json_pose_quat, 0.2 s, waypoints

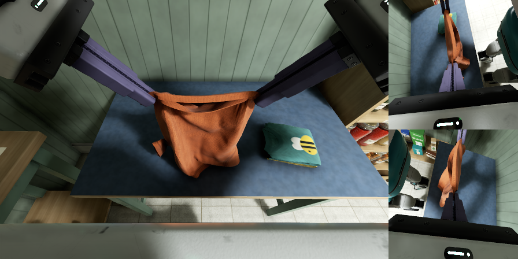R 346 -124 294, 15 54 -83, 98 -1 17, 3. L 348 86 295, 14 -54 -83, -98 1 -18, 3. Base. Head 0 54. Camera 143 0 480, 58 0 -81, 0 -100 0
{"right": {"position": [0.346, -0.124, 0.294], "rotation": [0.139, -0.661, -0.690, -0.258], "gripper": 0.003}, "left": {"position": [0.348, 0.086, 0.295], "rotation": [0.141, 0.654, -0.698, 0.258], "gripper": 0.003}, "base": [0.000, 0.000, 0.000], "head": [-0.002, 0.950]}

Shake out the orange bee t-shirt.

{"right": {"position": [0.349, -0.112, 0.288], "rotation": [0.141, -0.662, -0.690, -0.255], "gripper": 0.001}, "left": {"position": [0.352, 0.098, 0.288], "rotation": [0.143, 0.657, -0.695, 0.254], "gripper": 0.000}}
